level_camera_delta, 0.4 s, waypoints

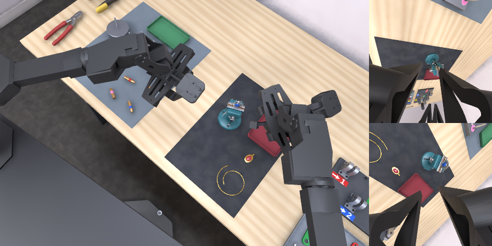R 222 574 241, 1 90 43, -41 -39 83, 30. L 22 578 319, 44 89 8, 58 -35 73, 30. Camera 771, 4 93 37, 100 -4 0

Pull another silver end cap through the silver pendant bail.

R500500500 L494489499500500502500
